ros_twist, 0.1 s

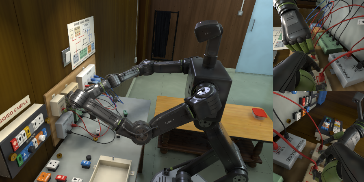R 690 133 238, 93 1 -37, 0 100 1, 3, tips 16 34 122, 17 59 123, 6 43 70, -9 40 62, -21 39 56. L 708 223 236, 75 -4 -66, 4 100 -1, 19, tips 16 -23 124, 15 -70 126, 6 -43 74, -10 -40 66, -21 -39 59. Base. Camera 241 997 794, 13 -88 -46, -98 -17 5

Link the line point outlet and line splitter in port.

right_twist: {linear: {x: 0.000, y: 0.000, z: 0.000}, angular: {x: 0.00, y: 0.00, z: 0.00}}
right_gripper: {position: 0.013}
right_thumb: {thumb_x: -0.003, thumb_y: -0.048, thumb_z: 0.011}
right_index: {index_x: -0.007, index_y: 0.056, index_z: 0.010}
right_middle: {middle_x: 0.000, middle_y: 0.001, middle_z: 0.017}
right_ring: {ring_x: -0.005, ring_y: 0.005, ring_z: 0.028}
right_little: {little_x: -0.002, little_y: -0.004, little_z: 0.013}
left_twist: {linear: {x: 0.000, y: 0.000, z: 0.000}, angular: {x: 0.00, y: 0.00, z: 0.00}}
left_gripper: {position: 0.019}
left_thumb: {thumb_x: 0.000, thumb_y: 0.000, thumb_z: 0.000}
left_index: {index_x: 0.000, index_y: 0.000, index_z: 0.000}
left_middle: {middle_x: 0.000, middle_y: 0.000, middle_z: 0.000}
left_ring: {ring_x: 0.000, ring_y: 0.000, ring_z: 0.000}
left_little: {little_x: 0.000, little_y: 0.000, little_z: 0.000}
cmd_vel: {linear: {x: 0.000, y: 0.000}, angular: {z: 0.00}}
